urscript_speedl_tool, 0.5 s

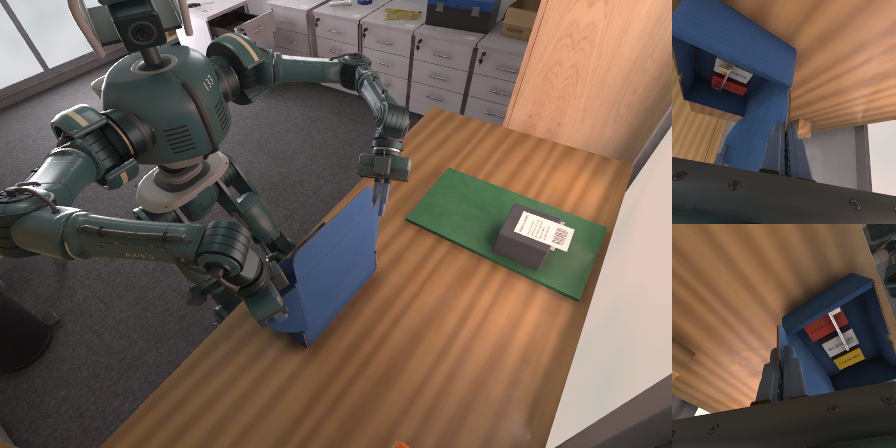R -135 590 334, 17 98 8, -49 2 87, 2. L 60 603 587, -18 66 -73, 97 -3 -26, 2. Base. Camera 1587, -4 74 67, 100 6 0

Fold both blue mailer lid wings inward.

speedl(in_tool([-0.003, 0.052, 0.005, 0.26, -0.09, 0.98]), a=5) # right
rq_move(246) # right
speedl(in_tool([-0.001, -0.063, 0.010, -0.81, -0.07, -0.60]), a=5) # left
rq_move(247) # left
set_base([0.000, 0.000, 0.000])
